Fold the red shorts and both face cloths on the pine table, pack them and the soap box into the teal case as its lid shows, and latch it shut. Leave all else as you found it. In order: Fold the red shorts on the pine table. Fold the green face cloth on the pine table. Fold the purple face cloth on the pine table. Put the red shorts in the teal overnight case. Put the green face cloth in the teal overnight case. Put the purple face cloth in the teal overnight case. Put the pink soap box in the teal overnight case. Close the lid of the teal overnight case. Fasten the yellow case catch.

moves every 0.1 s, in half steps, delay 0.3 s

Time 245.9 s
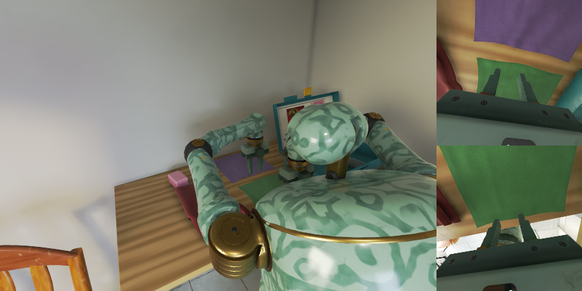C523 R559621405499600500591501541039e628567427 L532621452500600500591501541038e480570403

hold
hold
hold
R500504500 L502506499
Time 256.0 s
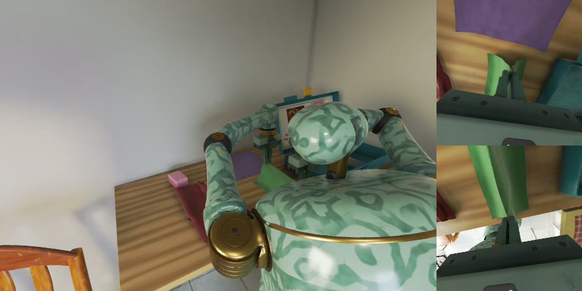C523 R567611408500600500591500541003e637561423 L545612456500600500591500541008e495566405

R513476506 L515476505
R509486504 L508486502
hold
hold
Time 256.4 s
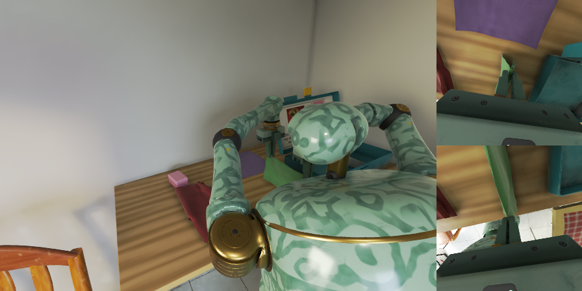C523 R571604410500600500591500541003e642558421 L549605458500600500591500541008e503563404

hold
hold
hold
hold
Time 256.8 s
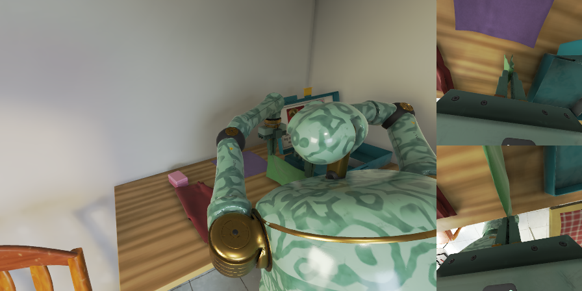C523 R572602410500600500591500541003e643557420 L550604459500600500591500541008e505562404

hold
hold
hold
hold
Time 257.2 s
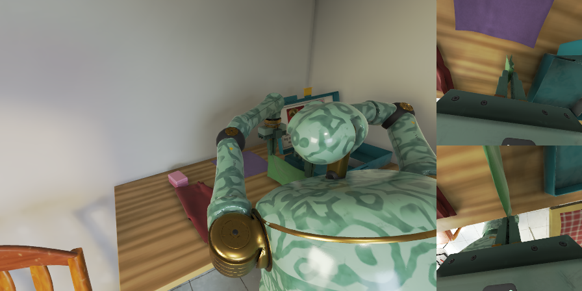C523 R572602410500600500591500541003e643557420 L550604459500600500591500541008e505562404

hold
hold
hold
hold
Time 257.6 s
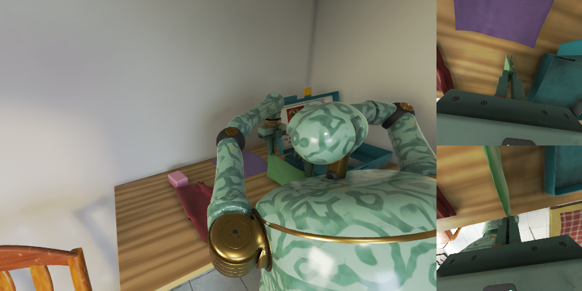C523 R572602410500600500591500541003e643557420 L550604459500600500591500541008e505562404

hold
hold
R499498498
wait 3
R499500498
R493504497502500499500 L495504496
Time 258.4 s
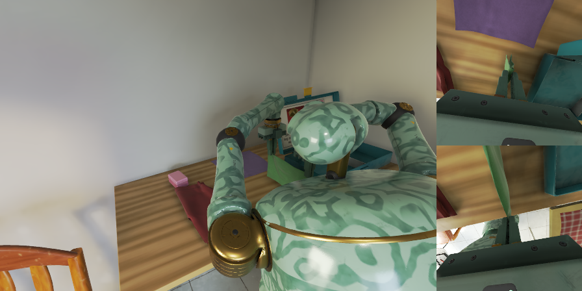C523 R572602410500600500591500541003e643557420 L550604459500600500591500541008e505562404

R489510493502500496500 L487510494501500497500
R484514493502500496500 L482512494502500496500
R483514492502500496500 L481512493504500495500
R483514492502500496500 L483514492501500494500
R480516491501500494500 L480516491501500494500
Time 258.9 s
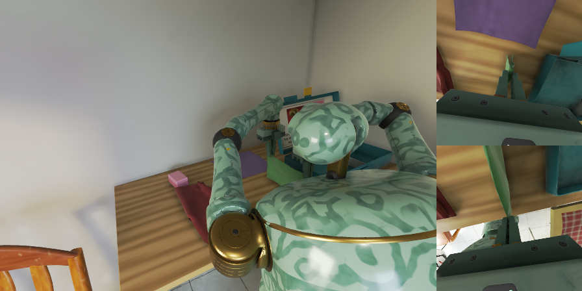C523 R571604410501600501591499541003e641557420 L549605458501600500591499541008e502563404

R480518491503500493500 L479518492503500493500
R480518491503500493500 L480516491502500492500
R479518489505500492500 L479516489504500491500
R479518489504500491500 L479518489504500491500
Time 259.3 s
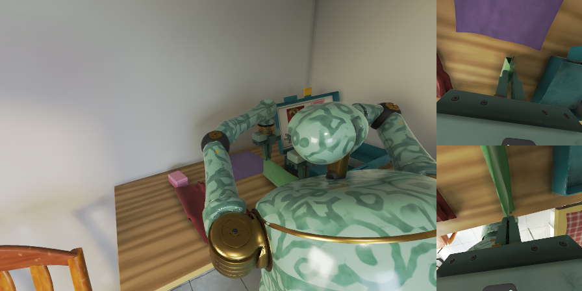C523 R566608408506600502591494541003e634557422 L544609457505600503591494541008e492564404

R479518489504500491500 L478520490504500491500
R479520489505500490500 L479518489505500490500
R478520488505500490500 L478520488504500488500
R478518488505500490500 L477518489504500488500
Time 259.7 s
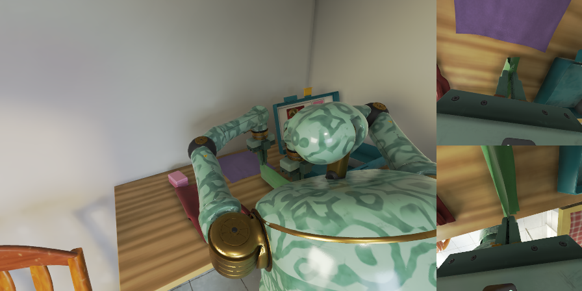C523 R562612406512599505590487541003e625556423 L540613455512599505590487541008e482568403

R479520489505498490500 L479520489504500491500
R478520488506498491500 L479520489504500491500
R478520488504500491500 L478520488505500490500
R478520490504500491500 L478520488504500488500
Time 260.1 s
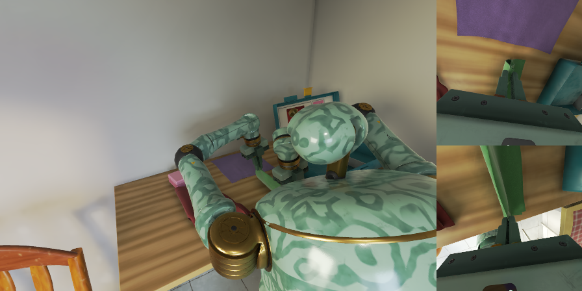C523 R557617404520597509589478540003e615556423 L535618452520598509589478540008e471573401

R479518489505500490500 L479518489504500488500e461536482
R481518488505500490500 L480518491504500491500
R479518489505500490500 L480518491504500491500
R480518491505500492500 L480518491504500491500
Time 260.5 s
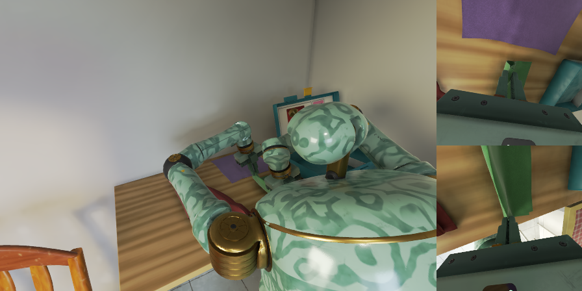C523 R552621402528595513587470539003e604556422 L530622450528595513587469539008e462579397

R482516490505500492500 L480516491505500490500
R484516489505500492500 L482516490504500491500
R483514492505500492500 L482514490504500491500
R486514492504500491500 L484512493505500492500
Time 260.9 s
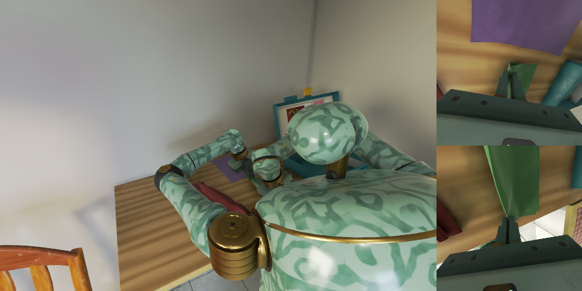C523 R548625400535592516584462538003e594557419 L526627448535592516584462538008e454586393

R486514492503500493500 L486514492503500493500
R486512492502498496500 L489512493503500493500
R492506495502498496500 L494506494
hold
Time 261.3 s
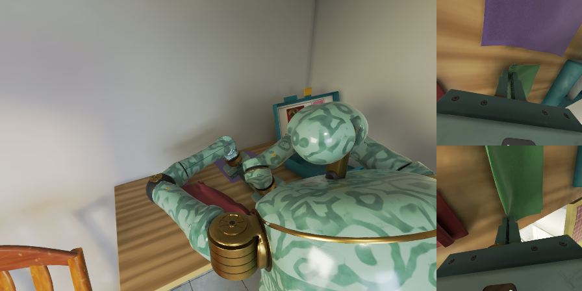C523 R544629398541589519581455537003e586558416 L522630447541589519581455537008e448591388

hold
hold
hold
hold
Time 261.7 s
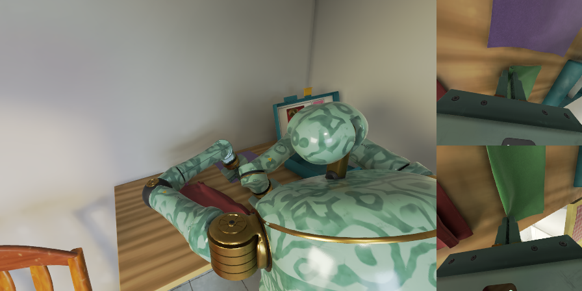C523 R543630398543588520580453537003e582559414 L521631446543588520580453537008e446593385

R491496494498502501518 L491496496499500503513
R482494490498502504522e492506498 L480492491498500504516
R477492489497500507500e494512501 L476492487497500507500
R477494489495500510500e501512506 L478494488496500509503
R482494490494500513500 L483492492494500513500
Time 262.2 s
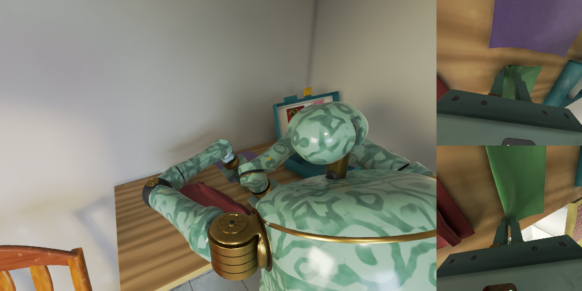C523 R542630397542588519581453536007e581559414 L520631446542589519581454537021e445593385

R489492493495500515505 L487492494494500513500
R493488497495500515500 L493488497494500513500
R496486498494500513500 L498486497494500513505
R498484497494500513500 L498484497495500515500
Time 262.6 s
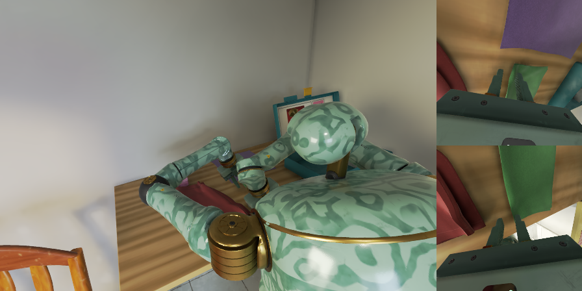C523 R537629395536592516584460538025e581561415 L515630443536592517583460538027e444589384

R499482498494500513504 L496480498495500515500
R499480498496500512500 L499480498494500513500
R499478498495500510500 L502478499493500511500
R500480500495500510500 L501480497495500510500
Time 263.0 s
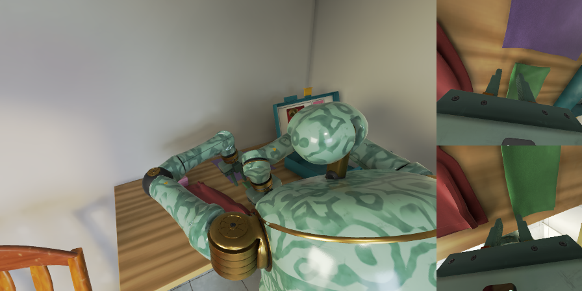C523 R536625394525596512588472539034e586562417 L514627443525596512587472540032e447584387

R502482499496500509500 L500482500496500509503
L502488499
hold
R499498498
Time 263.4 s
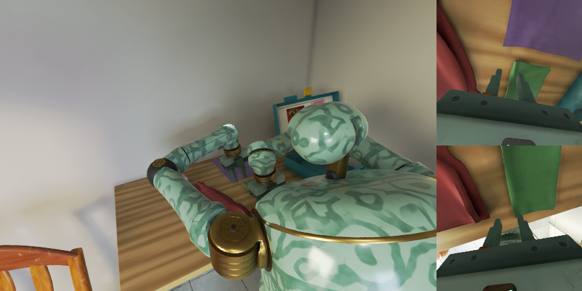C523 R536621395517598508590481540034e591561420 L514622443517598508589481541032e451578390

hold
hold
hold
R508496505499508503500 L493494500502500503500
R513494511499518506503 L488488500501500506500
